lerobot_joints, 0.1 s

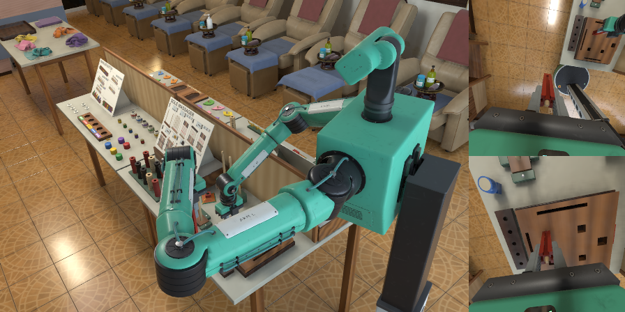R joints 71 2 -117 62 -96 57 -98, 588 32 940, 0 0 -100, -26 -97 0, 22. L joints 106 75 -103 125 95 -90 32, 448 366 1317, -1 0 -100, -29 -96 1, 22. Torso joints 938. Base. Camera -262 986 2166, 53 -63 -57, -79 -61 -7
{"right_j1.pos": 70.6, "right_j2.pos": 2.0, "right_j3.pos": -117.5, "right_j4.pos": 62.2, "right_j5.pos": -96.0, "right_j6.pos": 56.5, "right_j7.pos": -97.9, "right_grip.pos": 20, "left_j1.pos": 106.1, "left_j2.pos": 75.2, "left_j3.pos": -103.0, "left_j4.pos": 125.0, "left_j5.pos": 95.1, "left_j6.pos": -89.8, "left_j7.pos": 32.4, "left_grip.pos": 20, "t1.pos": 937.8, "forward.pos": 0.0, "left.pos": 0.0, "turn_left.pos": 0.0}

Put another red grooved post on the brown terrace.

{"right_j1.pos": 70.1, "right_j2.pos": 1.8, "right_j3.pos": -117.5, "right_j4.pos": 61.5, "right_j5.pos": -95.8, "right_j6.pos": 56.3, "right_j7.pos": -98.4, "right_grip.pos": 12, "left_j1.pos": 106.1, "left_j2.pos": 75.2, "left_j3.pos": -103.0, "left_j4.pos": 124.9, "left_j5.pos": 95.1, "left_j6.pos": -89.8, "left_j7.pos": 32.4, "left_grip.pos": 11, "t1.pos": 937.7, "forward.pos": 0.0, "left.pos": -0.1, "turn_left.pos": 0.0}
